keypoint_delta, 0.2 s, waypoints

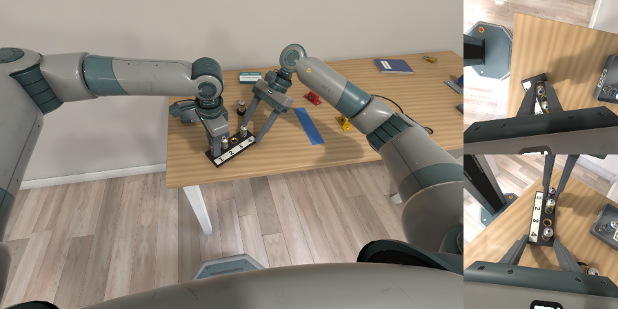R 68 524 462, -43 84 -34, -62 0 79, 70. L -57 519 381, 0 100 0, -46 0 89, 23. Camera 550, 0 82 57, 100 0 0

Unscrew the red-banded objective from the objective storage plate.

R500504500494500507507500491 L500500500502500472497500528
